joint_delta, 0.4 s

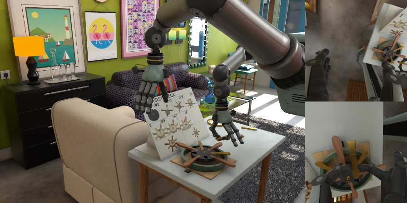R joints 88 16 -107 111 -71 -2 14, 378 -18 100, -12 5 -99, -97 19 13, 12, tips 0 -18 129, 23 92 137, 0 11 130, -23 91 138. L joints 147 51 -142 110 -76 29 -128, 479 365 350, 0 0 -100, 9 -100 0, 126, tips 0 76 145, 23 -74 147, 0 -74 147, -23 -74 147. Torso joints 799. Base. Camera -109 1091 640, 61 -74 -29, -77 -64 1

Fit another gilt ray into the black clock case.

R528290458342529590249488t500503499i500501500m500497499r500500500 L493502499504507493505500 T507 B500500500
